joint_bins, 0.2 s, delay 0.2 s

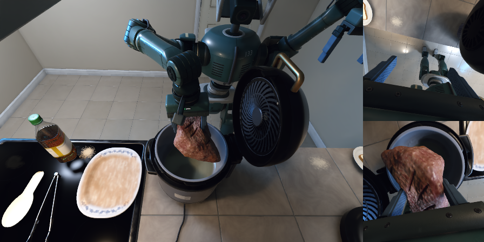R joints 131 33 -119 73 -51 93 33, 519 -214 1265, 0 12 -99, 0 -99 -12, 73. L joints 164 27 -136 74 -33 110 -150, 387 229 1435, 0 0 -100, 0 -100 0, 110. Torso joints 482. Camera 855 -252 1684, -65 3 -76, 0 100 3

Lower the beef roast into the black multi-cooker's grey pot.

121 133 120 143 123 109 131 150 128 128 128 128 128 128 128 255 128
